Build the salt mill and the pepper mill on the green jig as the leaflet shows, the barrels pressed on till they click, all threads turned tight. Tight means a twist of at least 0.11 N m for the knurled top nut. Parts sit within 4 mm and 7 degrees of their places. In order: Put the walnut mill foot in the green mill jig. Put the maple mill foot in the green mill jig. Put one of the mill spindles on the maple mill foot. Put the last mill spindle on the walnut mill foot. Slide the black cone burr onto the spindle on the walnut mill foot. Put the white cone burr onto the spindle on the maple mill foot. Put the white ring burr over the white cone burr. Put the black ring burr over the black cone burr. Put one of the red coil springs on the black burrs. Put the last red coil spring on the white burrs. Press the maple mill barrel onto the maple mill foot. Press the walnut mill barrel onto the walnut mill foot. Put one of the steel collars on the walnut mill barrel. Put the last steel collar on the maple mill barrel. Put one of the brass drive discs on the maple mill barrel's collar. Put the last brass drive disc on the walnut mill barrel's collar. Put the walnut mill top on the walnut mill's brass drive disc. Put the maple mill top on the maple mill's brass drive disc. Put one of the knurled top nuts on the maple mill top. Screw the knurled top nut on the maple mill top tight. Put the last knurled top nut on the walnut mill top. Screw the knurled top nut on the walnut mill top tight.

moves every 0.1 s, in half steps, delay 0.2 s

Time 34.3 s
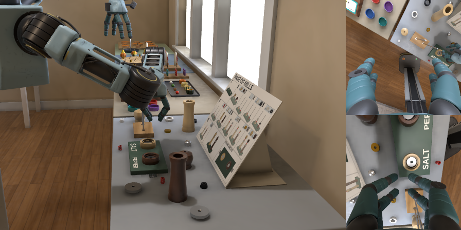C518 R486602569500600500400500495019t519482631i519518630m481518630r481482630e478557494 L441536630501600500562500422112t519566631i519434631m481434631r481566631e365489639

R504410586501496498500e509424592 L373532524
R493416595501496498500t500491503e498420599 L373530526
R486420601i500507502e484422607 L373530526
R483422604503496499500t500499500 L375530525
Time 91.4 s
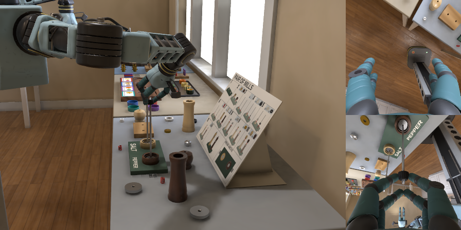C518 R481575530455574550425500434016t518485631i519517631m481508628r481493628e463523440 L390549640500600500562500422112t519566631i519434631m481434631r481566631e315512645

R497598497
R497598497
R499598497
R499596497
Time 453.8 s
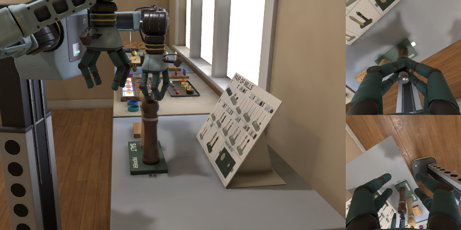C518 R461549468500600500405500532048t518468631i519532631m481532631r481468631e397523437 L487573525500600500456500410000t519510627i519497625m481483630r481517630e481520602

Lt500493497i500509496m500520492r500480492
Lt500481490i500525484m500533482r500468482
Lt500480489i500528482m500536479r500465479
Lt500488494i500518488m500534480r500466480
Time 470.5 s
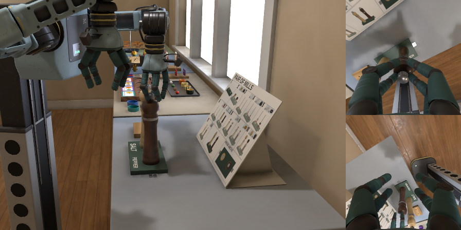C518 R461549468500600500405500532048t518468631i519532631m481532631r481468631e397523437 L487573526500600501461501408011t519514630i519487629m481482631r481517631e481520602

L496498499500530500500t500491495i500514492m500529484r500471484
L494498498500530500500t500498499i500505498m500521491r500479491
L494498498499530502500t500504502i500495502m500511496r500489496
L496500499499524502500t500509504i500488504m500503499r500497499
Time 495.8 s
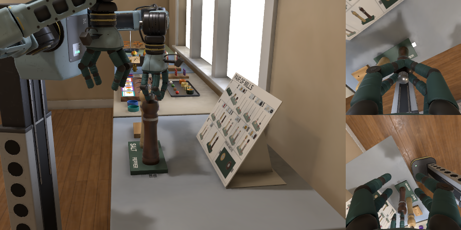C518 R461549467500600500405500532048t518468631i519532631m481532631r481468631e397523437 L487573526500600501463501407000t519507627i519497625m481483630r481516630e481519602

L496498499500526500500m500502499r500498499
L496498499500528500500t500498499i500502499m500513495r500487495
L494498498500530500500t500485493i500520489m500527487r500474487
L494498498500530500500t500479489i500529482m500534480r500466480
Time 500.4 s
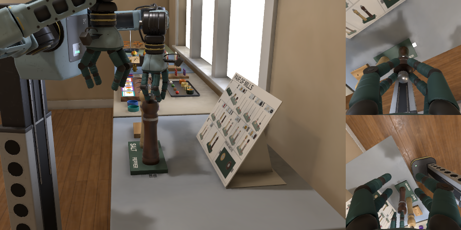C518 R460549468500600500405500532048t518468631i519532631m481532631r481468631e397523437 L487573526500600501466501406013t519515631i519486631m481480631r481519631e481519602

Li500525483m500535479r500465479
Lt500491495i500514491m500528485r500472485
Lt500498499i500505498m500519492r500480492
Lt500504502i500495502m500510497r500490497
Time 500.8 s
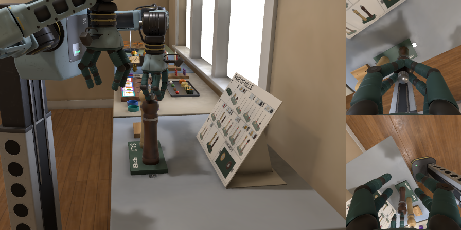C518 R461549467500600500405500532048t518468631i519532631m481532631r481468631e397523437 L487573526500600501466501406000t519507627i519497625m481483630r481516630e481519602

Lt500509503i500489504m500503499r500497499
hold
Lt500497499i500504498m500515494r500484494
Lt500484492i500521488m500529485r500471485
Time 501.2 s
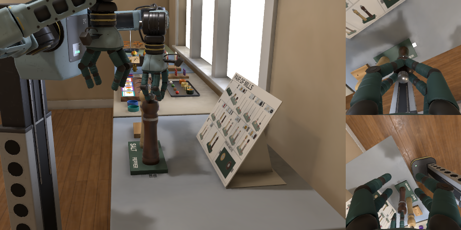C518 R461549468500600500405500532048t518468631i519532631m481532631r481468631e397523437 L487573526500600501466501406002t519512629i519493627m481482631r481517631e481519602

Lt500479489i500528482m500536479r500465479
Lt500486492i500520486
Lt500492496i500512493m500528486r500472485
Lt500499500i500503499m500520492r500481492
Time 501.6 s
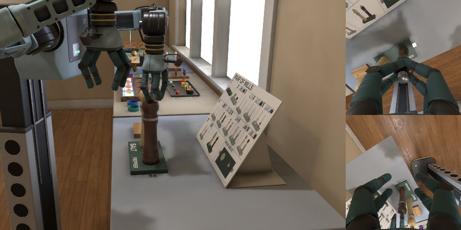C518 R461549467500600500405500532048t518468631i519532631m481532631r481468631e397523437 L487573526500600501466501406000t519508626i519497625m481483630r481516630e481519602

Lt500505503i500494503m500510497r500490497
Lt500509503i500488504m500503499r500497499
Li500489504
Lt500497498i500504498m500516494r500485494
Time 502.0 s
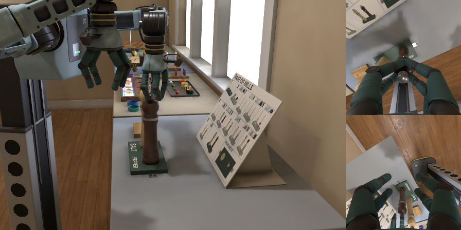C518 R461549468500600500405500532048t518468631i519532631m481532631r481468631e397523437 L487573526500600501466501406000t519511628i519495626m481482631r481517631e481519602

Lt500485493i500521489m500529486r500471485
Lt500480490i500528482m500536479r500465479
Li500521486
Lt500492496i500511493m500528485r500472485
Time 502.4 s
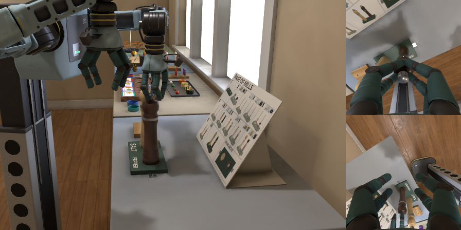C518 R461549468500600500405500532048t518468631i519532631m481532631r481468631e397523437 L487573526500600501466501406000t519508626i519497624m481483631r481516630e481519602

Lt500499500i500503499m500519492r500481492
Lt500505502i500493503m500510496r500490496
Lt500510504i500487505m500503499r500497499
Lt500508503
Lt500497499i500504498m500515494r500485494
Lt500484493i500522489m500529486r500471486
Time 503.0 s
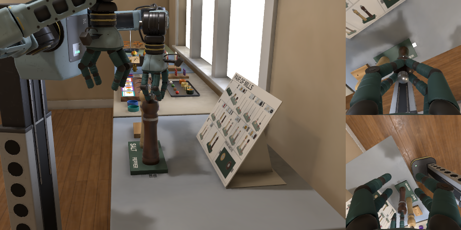C518 R461549467500600500405500532048t518468631i519533631m481532631r481468631e397523437 L487573526500600501466501406004t519513628i519492627m481482631r481517631e481519602

Lt500479489i500529482m500536479r500465479
Lt500485492i500521486
Lt500492496i500511493m500528485r500472485
Lt500499500i500502499m500519492r500481492
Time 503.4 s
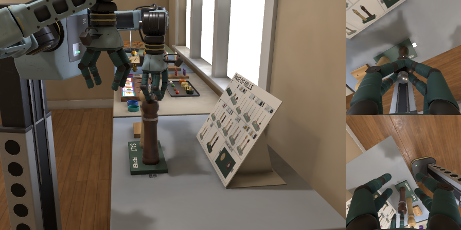C518 R461549467500600500405500532048t518468631i519532631m481532631r481468631e397523437 L487573526500600501466501406000t519508626i519498624m481483630r481516630e481519602

Lt500505502i500493503m500510496r500490496
Lt500510504i500487505m500503499r500497499
Lt500508503
Lt500497499i500504498m500516494r500485494
Lt500484493i500522489m500529486r500472486
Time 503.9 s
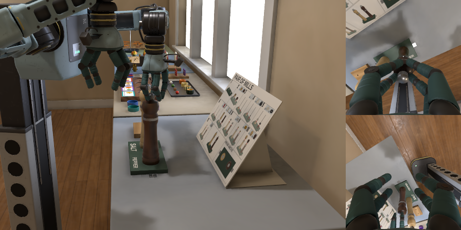C518 R461549467500600500405500532048t518468631i519532631m481532631r481468631e397523437 L487573526500600501466501406009t519515629i519490628m481481631r481517631e481519602

Lt500479489i500529482m500536479r500465479
Lt500485492i500521486
Lt500492496i500511493m500528485r500472485
Lt500499500i500502499m500519492r500481492
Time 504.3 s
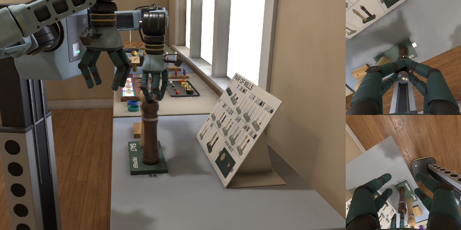C518 R461549467500600500405500532048t518468631i519532631m481532631r481468631e397523437 L487573526500600501466501406000t519508626i519498624m481483630r481516630e481519602

Lt500505502i500493503m500510496r500490496
Lt500510503i500487505m500503499r500497499
Lt500508503m500503499
L497498501500508500500t500497499i500504498m500515494r500485494
L497498501500518500500t500484493i500521489m500529486r500471486
L496498499500526500500t500479489i500529482m500535479r500465479
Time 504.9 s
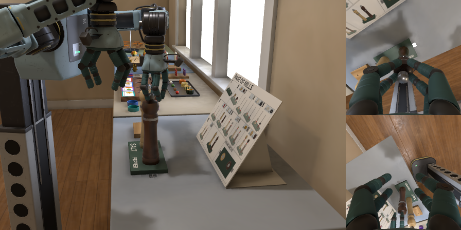C518 R461549468500600500405500532048t518468631i519532631m481532631r481468631e397523437 L487573526500600501466501406012t519516629i519488628m481482631r481517631e481519602

L496498499500528500500t500485493i500521487
L494498498500528500500t500493496i500511493m500528485r500472485
L494498498500530500500t500499500i500502499m500519492r500481492
L494498498500530500500t500505502i500493503m500510496r500490496
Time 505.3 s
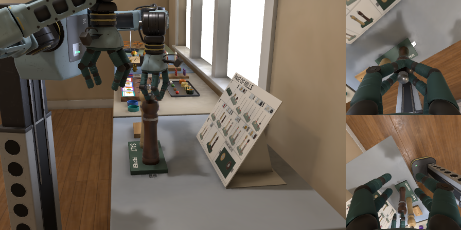C518 R461549467500600500405500532048t518468631i519532631m481532631r481468631e397523437 L487573525501600501455501411000t519508626i519498624m481483630r481516630e481519602

L496498499500530500500t500509503i500487505m500503499r500497499
L496498501500530500500t500508503
L499498504500498500500t500497499i500504498m500515494r500485494
L499500504t500485493i500521489m500529486r500472486
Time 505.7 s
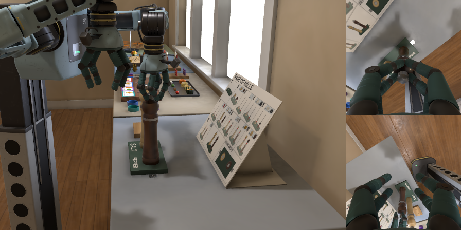C518 R460549468500600500405500532048t518468631i519532631m481532631r481468631e397523437 L487573525501600501441501419004t519512628i519492626m481482631r481517630e481519601

Lt500479489i500529482m500536479r500465479
Lt500486492i500521487m500535480
Lt500488494i500517489
Lt500491496i500513492m500531483r500469483
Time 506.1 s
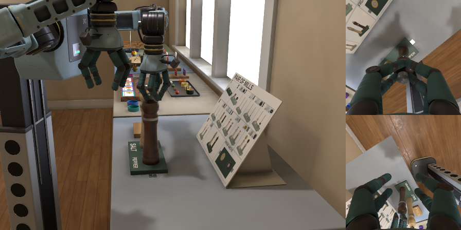C518 R461549468500600500405500532048t518468631i519532631m481532631r481468631e397523437 L487573525501600501441501419000t519508626i519497624m481483630r481516630e481519601

Lt500497498i500505497m500523489r500477489
L497498501500506500500t500503502i500496502m500514495r500486495
L496498501500516500500t500510504i500487505m500504499r500496499
L496498501500526500500i500487505m500503499r500497499
L494500498500532500500t500501500i500497501m500511496r500489496
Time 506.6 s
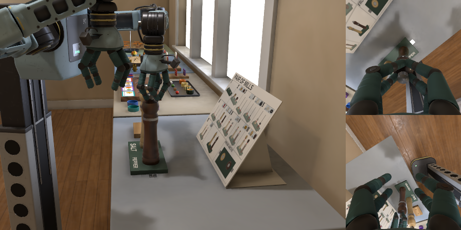C518 R460549468500600500405500532048t518468631i519532631m481532631r481468631e397523437 L487573525500600501441501420000t519510627i519496625m481482631r481516631e481519601

L496500499500526500500t500487494i500516492m500525489r500475488
L496500501500516500500t500478489i500529482m500536479r500465479
Lt500483491i500525485
Lt500491496i500514492m500531483r500470483
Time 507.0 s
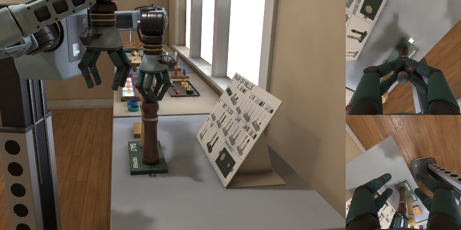C518 R460549468500600500405500532048t518468631i519532631m481532631r481468631e397523437 L486573524501600501429501430000t519508626i519497624m481482631r481516630e481519600

Lt500498499i500505498m500523490r500478490
Lt500504502i500496502m500513495r500487495
Lt500510504i500487505m500503499r500497499
hold
Lt500498499i500502499m500516494r500485494
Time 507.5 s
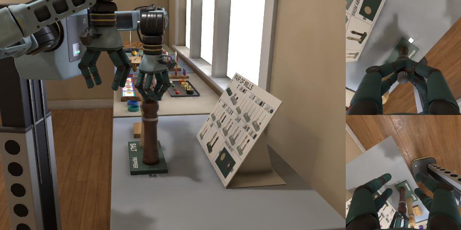C518 R461549468500600500405500532048t518468631i519532631m481532631r481468631e397523437 L486573524501600501428501430000t519509627i519496625m481482631r481516630e481519600

Lm500516494
Lt500500499i500499500m500508497r500494497
Lt500512503i500485504m500497500r500505500
Lt500515504i500480505m500492501r500509501
